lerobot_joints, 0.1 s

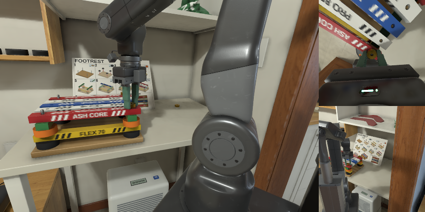R joints -7 7 110 0 63 2, 368 -27 134, 0 0 -100, 9 -100 0, 29. Torso joints 431. Base. Camera 12 324 286, 54 -79 -30, -82 -58 4
{"j1.pos": -7.1, "j2.pos": 7.0, "j3.pos": 109.7, "j4.pos": 0.1, "j5.pos": 63.4, "j6.pos": 1.7, "grip.pos": 26, "t1.pos": 431.3, "forward.pos": 0.0, "left.pos": 0.0, "turn_left.pos": 0.0}

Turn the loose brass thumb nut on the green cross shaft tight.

{"j1.pos": -7.1, "j2.pos": 7.1, "j3.pos": 109.7, "j4.pos": 0.1, "j5.pos": 63.3, "j6.pos": 29.7, "grip.pos": 0, "t1.pos": 431.3, "forward.pos": 0.0, "left.pos": 0.2, "turn_left.pos": 0.0}
